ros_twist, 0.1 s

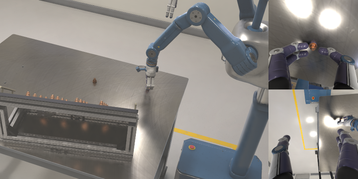R 533 -110 383, 0 0 -100, 1 100 0, 126, tips 0 -75 146, 12 74 147, -12 74 147. L 553 173 26, 1 0 -100, 40 -91 0, 24, tips 0 21 129, 12 -20 131, -12 -20 131. Camera 235 1811 1220, 19 -78 -59, -95 -30 10

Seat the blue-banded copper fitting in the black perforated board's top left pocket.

right_twist: {linear: {x: 0.000, y: 0.000, z: 0.000}, angular: {x: 0.00, y: 0.00, z: 0.00}}
right_gripper: {position: 0.126}
right_thumb: {thumb_x: 0.000, thumb_y: 0.000, thumb_z: 0.000}
right_index: {index_x: 0.000, index_y: 0.000, index_z: 0.000}
right_middle: {middle_x: 0.000, middle_y: 0.000, middle_z: 0.000}
left_twist: {linear: {x: 0.000, y: 0.000, z: -0.056}, angular: {x: 0.00, y: 0.00, z: 0.00}}
left_gripper: {position: 0.024}
left_thumb: {thumb_x: 0.000, thumb_y: 0.000, thumb_z: 0.000}
left_index: {index_x: 0.000, index_y: 0.000, index_z: 0.000}
left_middle: {middle_x: 0.000, middle_y: 0.000, middle_z: 0.000}
